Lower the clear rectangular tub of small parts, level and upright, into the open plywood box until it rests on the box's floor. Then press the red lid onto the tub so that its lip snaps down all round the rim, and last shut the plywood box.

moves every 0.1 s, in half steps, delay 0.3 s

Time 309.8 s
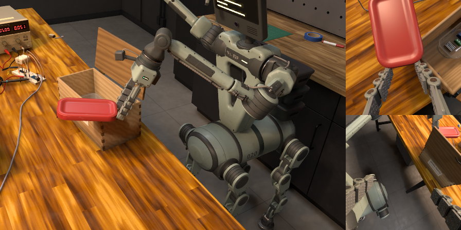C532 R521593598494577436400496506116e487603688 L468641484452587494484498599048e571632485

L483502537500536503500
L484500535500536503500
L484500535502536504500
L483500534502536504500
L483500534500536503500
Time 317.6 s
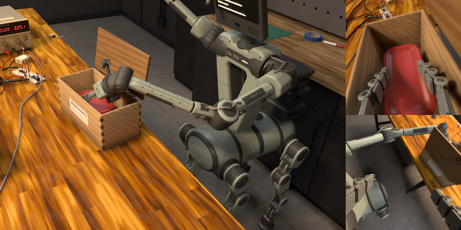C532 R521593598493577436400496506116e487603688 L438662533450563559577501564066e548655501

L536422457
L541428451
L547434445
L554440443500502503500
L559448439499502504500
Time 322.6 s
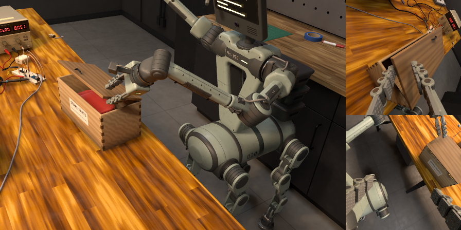C532 R521593598494577436400496506116e487603688 L461635494440564548485432572035e568639485

L495516496509492484500
L496512495509494487500
L499508494507498490500
L500504497505500494500
L501502498504500495500
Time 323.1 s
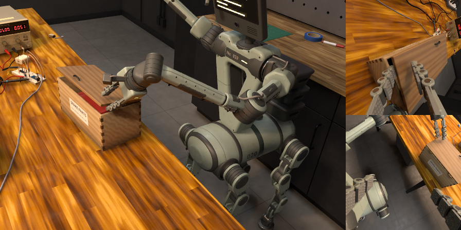C532 R520593598493577436400496506116e487603688 L459640493444568547467429562035e564638488

L502502497504500495500
L501502496502500494500
L501502496502500494500
L501502498504500495500
L502502497505500494500
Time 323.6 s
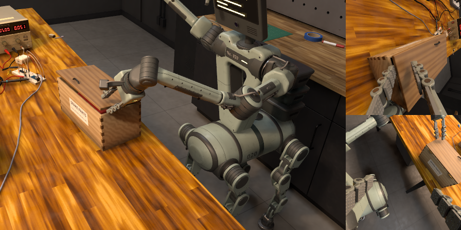C532 R521593598493577436400496506116e487603688 L459642492449570551461429558035e561636490

L501502496505500494500
L502502494504500495500
L507506490
L509508487
hold
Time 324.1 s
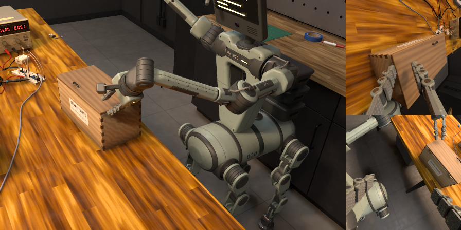C532 R520593598493577436400496506116e487603688 L459642491453570554457429556035e558633493

hold
L500500500
hold
L502500497
L513500485
L526502474500498500500
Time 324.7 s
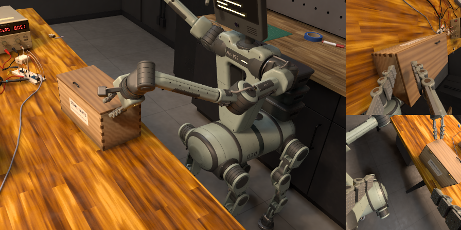C532 R520593598494577436400496506116e487603688 L461643489454571554456429555035e558634493

L538508488500492500500
L545516510500488500500
L549518521500486500500
L555520533503482500500
Re500500500 L561526545503478500500e594552462
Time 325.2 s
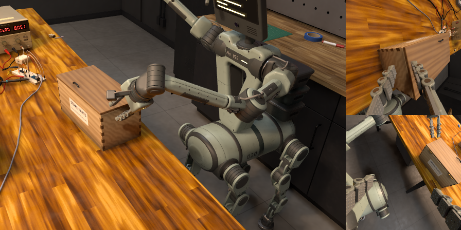C532 R520593598494577436400496506116e487603688 L467645486452571551454429554035e564637488

L568530552500476500500
L575532557500474500500
L574534561503474500500
L569534562503472500500
L550532556501468498500
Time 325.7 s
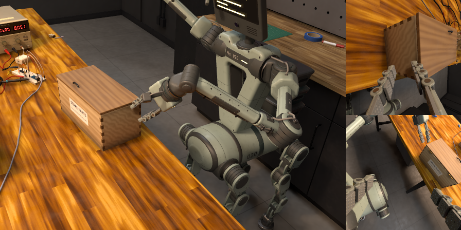C532 R520593598494577436400496505116e487603688 L484652497442571540444429543035e590650476

L522526548501466498500
L493520540501466498500
L475514531503466500500
L467512528503466500500
L467512525501466498500
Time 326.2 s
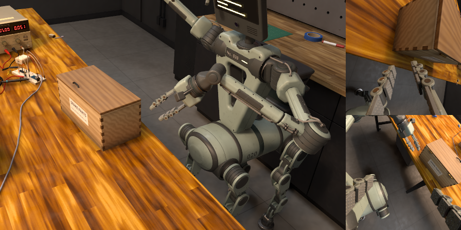C532 R521593598494577436400496506116e487603688 L497660512432571520433429523035e611653474

L472510522500472500500
L481506516500480500500
L490502510500490500500
L496502505500496500500
hold
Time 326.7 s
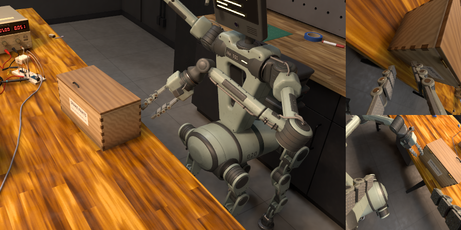C532 R520593598493577436400496506116e487603688 L489664519429571500429429502035e598652475

L501500498
hold
hold
L487500491
L474500478
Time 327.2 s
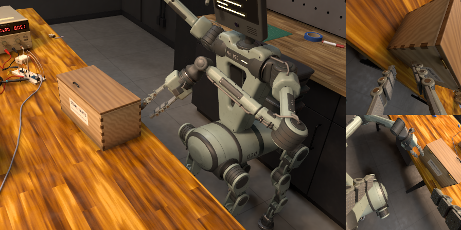C532 R521593598493577436400496506116e487603688 L488664520429571497429429500035e595652475

L467500474
L464500471
L464500469
L464502469
L467500474
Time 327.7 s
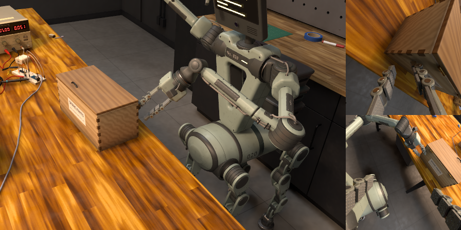C532 R521593598493577436400496506116e487603688 L483664516429571498429429500035e593653475

L475500480
L487500488e497494500
hold
L498500499
hold
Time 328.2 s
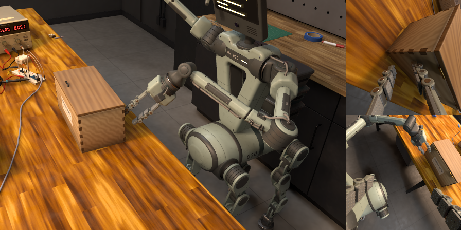C532 R521593598493577436400496506116e487603688 L474664509430571498429430500035e588653477

hold
hold
hold
hold
hold
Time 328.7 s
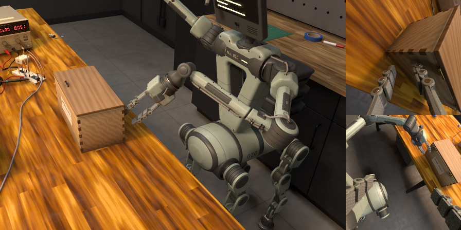C532 R521593598493577436400496506116e487603688 L474664508429571497429429500035e588652477

hold
L515492506500500500540
L534482515500500500540
L552464513500500500540
L564452507500500500540
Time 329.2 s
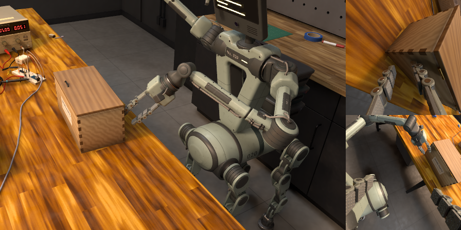C532 R520593598494577436400496506116e487603688 L474664509429571497429429500035e588652477

L563440491500500500540
L555438478501500498540
L541450478501500498540
L528468486500500500533
L513484492
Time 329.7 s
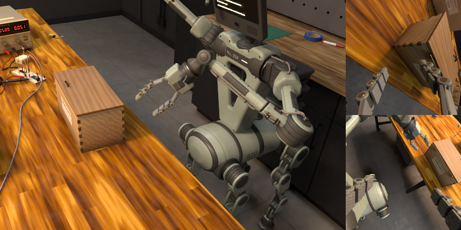C532 R521593598494577436400496506116e487603688 L489651509429570497430429500076e598648474

hold
hold
L500500500
hold
hold
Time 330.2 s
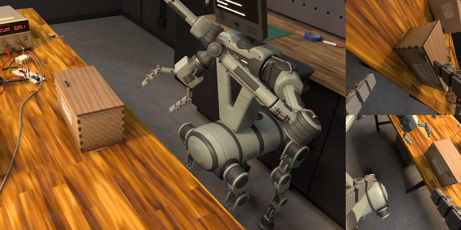C532 R521593598494577436400496506116e487603688 L494645506429570497430429499116e603646474

hold
hold
hold
hold
hold
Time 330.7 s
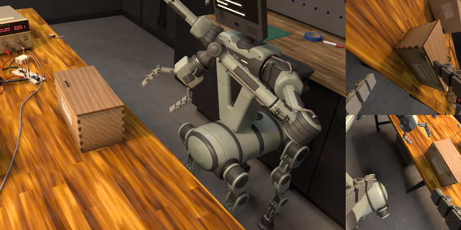C532 R521593598494577436400496506116e487602688 L495645506429570497430429499116e603646474

hold
hold
hold
hold
hold
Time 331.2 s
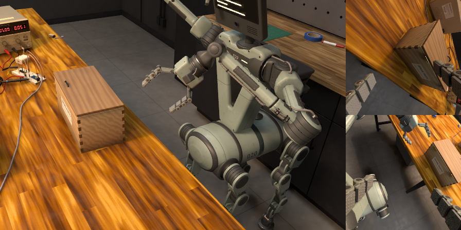C532 R521593598494577436400496506116e487602688 L495645506429570497430429499116e603646474

done
